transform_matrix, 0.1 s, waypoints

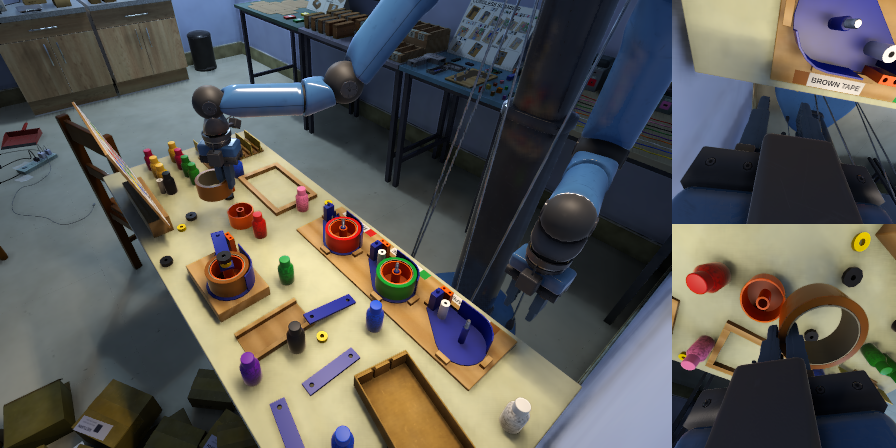R 577 -436 111, 0 0 -100, 71 -71 0, 11. L 308 272 91, 0 0 -100, 1 -100 0, 35. Base. Camera 870 402 694, -47 -59 -66, -78 62 0
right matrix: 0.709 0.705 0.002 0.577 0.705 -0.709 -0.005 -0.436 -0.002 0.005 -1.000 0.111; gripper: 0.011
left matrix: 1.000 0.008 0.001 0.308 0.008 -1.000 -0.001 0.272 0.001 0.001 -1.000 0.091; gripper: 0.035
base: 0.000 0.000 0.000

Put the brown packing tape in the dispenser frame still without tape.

right matrix: 0.709 0.705 -0.005 0.578 0.705 -0.709 0.001 -0.437 -0.003 -0.004 -1.000 0.110; gripper: 0.000
left matrix: 1.000 0.012 -0.002 0.309 0.012 -1.000 0.003 0.271 -0.002 -0.003 -1.000 0.090
base: -0.014 0.045 0.000
